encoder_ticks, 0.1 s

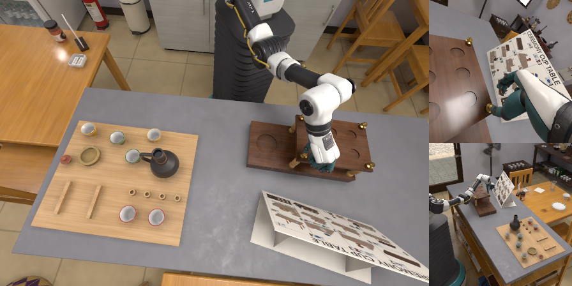R joints 70 -1 49 5 -80 -8, 726 -206 190, 0 0 -100, 99 17 0, 45, tips 15 18 125, 24 77 126, 6 78 125, -10 40 66, -22 39 60. Torso joints 347. Base. Camera 783 -604 791, -36 19 -91, 41 91 3
2846,2040,2603,2107,1133,1952,45,15,18,125,24,77,126,6,78,125,-10,40,66,-22,39,60,347,0,0,2048

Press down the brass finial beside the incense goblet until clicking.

2832,2049,2673,2095,1085,1983,72,16,-1,124,24,86,126,6,87,125,-10,40,66,-21,39,60,348,0,0,2048
